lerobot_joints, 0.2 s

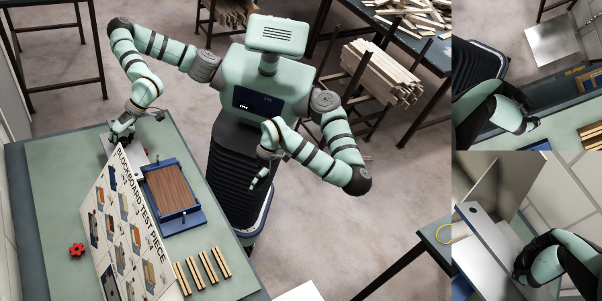R joints 117 99 -94 128 101 -99 121, 487 -345 986, 1 0 -100, 82 -57 0, 18, tips 12 22 104, 18 54 105, 4 51 105. L joints 86 50 -53 134 119 -130 -56, 454 88 948, 83 -23 -52, 47 -23 85, 13, tips 13 -26 104, 18 -52 105, 4 -52 105. Torso joints 162. Base. Camera 1129 102 1830, -66 -12 -74, -32 94 14
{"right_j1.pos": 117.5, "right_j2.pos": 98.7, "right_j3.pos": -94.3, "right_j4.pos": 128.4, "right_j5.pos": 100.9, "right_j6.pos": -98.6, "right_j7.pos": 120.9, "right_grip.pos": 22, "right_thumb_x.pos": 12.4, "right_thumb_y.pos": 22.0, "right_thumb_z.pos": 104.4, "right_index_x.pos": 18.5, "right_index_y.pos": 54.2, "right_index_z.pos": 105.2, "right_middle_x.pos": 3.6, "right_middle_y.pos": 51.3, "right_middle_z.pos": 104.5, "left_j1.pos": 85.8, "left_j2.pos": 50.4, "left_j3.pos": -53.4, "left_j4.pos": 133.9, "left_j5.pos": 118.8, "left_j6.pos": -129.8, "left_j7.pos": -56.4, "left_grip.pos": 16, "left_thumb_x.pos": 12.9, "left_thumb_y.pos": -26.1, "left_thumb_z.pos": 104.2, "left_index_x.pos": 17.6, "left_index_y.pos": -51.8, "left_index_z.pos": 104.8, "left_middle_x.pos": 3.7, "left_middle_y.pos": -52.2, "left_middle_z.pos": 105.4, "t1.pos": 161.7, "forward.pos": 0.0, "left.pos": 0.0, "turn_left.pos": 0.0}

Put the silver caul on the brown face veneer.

{"right_j1.pos": 122.9, "right_j2.pos": 88.6, "right_j3.pos": -97.0, "right_j4.pos": 127.8, "right_j5.pos": 105.6, "right_j6.pos": -103.3, "right_j7.pos": 131.6, "right_grip.pos": 4, "right_thumb_x.pos": 13.7, "right_thumb_y.pos": 34.2, "right_thumb_z.pos": 101.3, "right_index_x.pos": 17.7, "right_index_y.pos": 46.0, "right_index_z.pos": 102.7, "right_middle_x.pos": 3.9, "right_middle_y.pos": 48.0, "right_middle_z.pos": 103.2, "left_j1.pos": 85.6, "left_j2.pos": 50.5, "left_j3.pos": -53.4, "left_j4.pos": 134.0, "left_j5.pos": 118.6, "left_j6.pos": -129.7, "left_j7.pos": -56.4, "left_grip.pos": 16, "left_thumb_x.pos": 12.9, "left_thumb_y.pos": -25.8, "left_thumb_z.pos": 104.4, "left_index_x.pos": 17.7, "left_index_y.pos": -51.8, "left_index_z.pos": 104.8, "left_middle_x.pos": 3.7, "left_middle_y.pos": -52.6, "left_middle_z.pos": 105.4, "t1.pos": 162.4, "forward.pos": 0.0, "left.pos": -0.1, "turn_left.pos": 0.0}
